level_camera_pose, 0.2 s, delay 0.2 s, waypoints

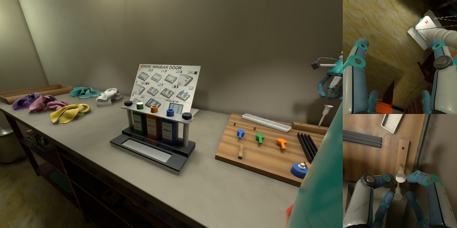R 604 136 488, -1 100 0, 92 1 40, 35, tips 0 -24 124, 25 0 123, 0 24 123, -24 0 123. L -403 -109 -119, 0 100 0, 70 0 71, 126, tips 0 73 123, 73 0 123, 0 -73 123, -73 0 123. Base. Head -46 23. Camera 1112, 0 39 92, 100 0 0
R651534372499600500592501540035t500500500i500500500m500500500r500500500 L399473220500600500570500571126t500500500i500500500m500500500r500500500 B500500500 E500500

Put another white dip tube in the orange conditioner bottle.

R652534372500600500591500541035 L399473220500600500570500572126 B500500499 E501500
